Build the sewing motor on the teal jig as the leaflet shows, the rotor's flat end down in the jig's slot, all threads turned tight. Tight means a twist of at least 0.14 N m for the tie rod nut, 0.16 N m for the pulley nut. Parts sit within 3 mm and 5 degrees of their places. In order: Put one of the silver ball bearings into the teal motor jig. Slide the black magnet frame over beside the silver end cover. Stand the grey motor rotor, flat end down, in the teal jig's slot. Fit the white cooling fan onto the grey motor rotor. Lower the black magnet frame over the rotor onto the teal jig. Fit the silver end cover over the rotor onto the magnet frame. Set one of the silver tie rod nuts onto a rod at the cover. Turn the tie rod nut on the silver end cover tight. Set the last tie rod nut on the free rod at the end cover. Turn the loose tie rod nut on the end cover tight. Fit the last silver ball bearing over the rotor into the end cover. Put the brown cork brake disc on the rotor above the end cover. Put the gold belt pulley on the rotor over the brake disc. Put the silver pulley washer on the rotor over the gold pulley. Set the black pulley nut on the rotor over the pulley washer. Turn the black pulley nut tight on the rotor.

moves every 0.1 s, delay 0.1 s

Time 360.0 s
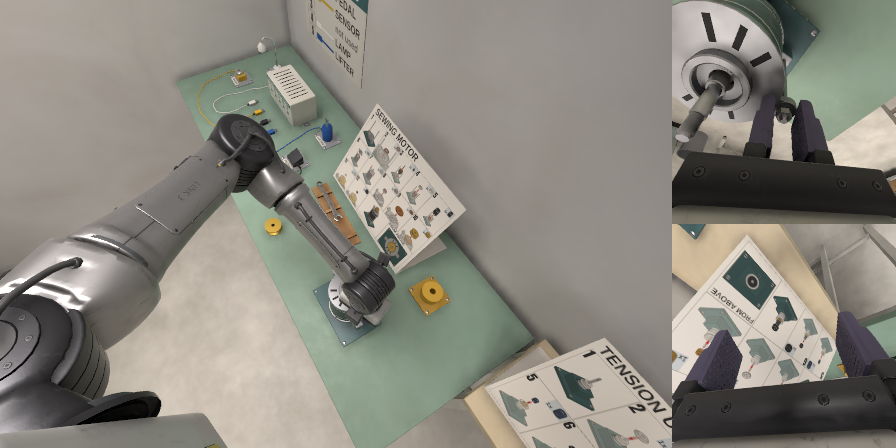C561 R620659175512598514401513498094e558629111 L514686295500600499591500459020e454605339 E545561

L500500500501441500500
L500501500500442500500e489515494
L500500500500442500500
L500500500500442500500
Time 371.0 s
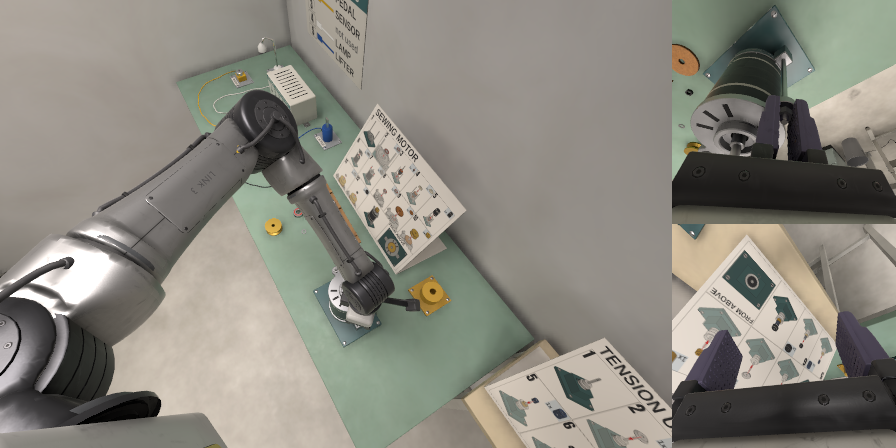C561 R620659175512598514401513498094e558629111 L513687295500600499453499412012e470588340 E545561

hold
hold
L501500499500500500510
L501500499500500500508
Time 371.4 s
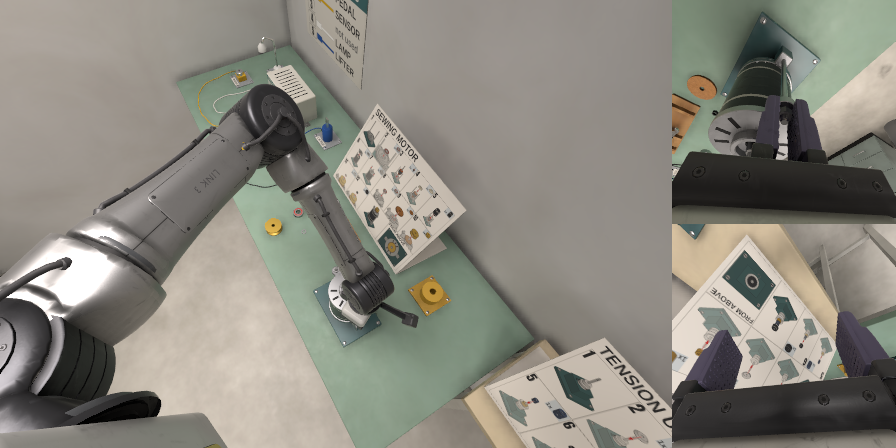C561 R620659175512598514401513498094e558629111 L513687295500600500443500418012e471587340 E545561

hold
hold
L499500500500496500500
L499500501500476500500
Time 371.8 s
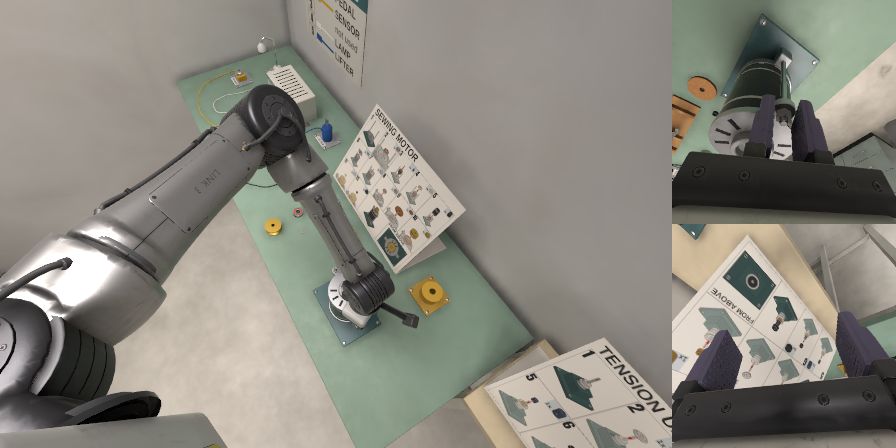C561 R620659175512598514401513498094e558629111 L514687295500600499445500416020e470587340 E545561

L499500501500454500500
L500500501500444500500
L500500500500442500500
L500500500500441500500e484517500
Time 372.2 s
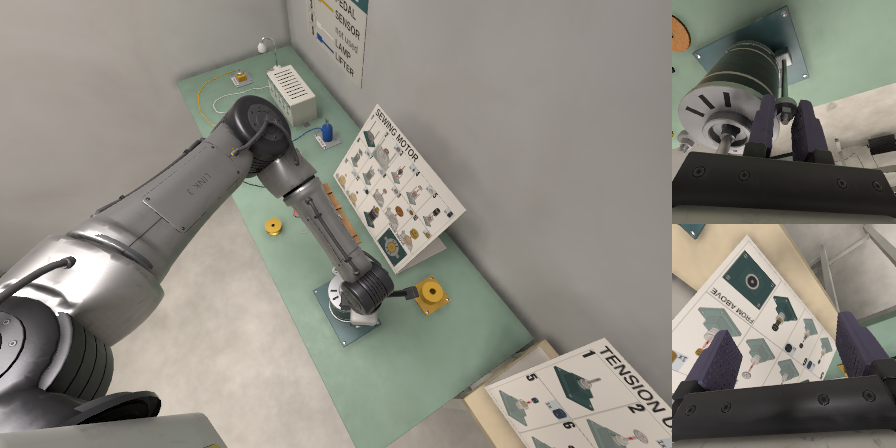C561 R620659175512598514401513498094e558629111 L514687295500600499518499402020e463595341 E545561

L500500500500441500500
L500500501500442500500
L499500500500442500500
L500500500500442500500
